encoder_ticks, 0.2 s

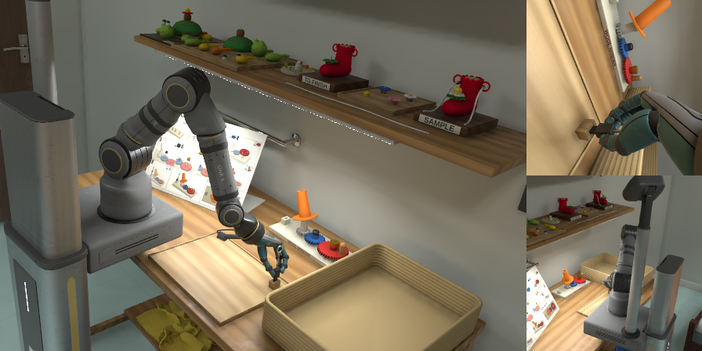R joints 73 33 9 131 -32 -30 -38, 281 -353 61, -5 -50 -87, 99 -10 0, 13, tips 13 26 104, 20 52 105, 5 52 105. Torso joints 577. Base. Camera -587 -1003 811, 70 59 -41, 67 -73 10
2881,2424,2146,3543,1682,1703,1620,13,13,26,104,20,52,105,5,52,105,577,0,0,2048

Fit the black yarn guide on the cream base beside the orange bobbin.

2895,2369,2165,3559,1656,1738,1658,0,14,37,101,19,47,104,5,46,103,577,0,0,2048
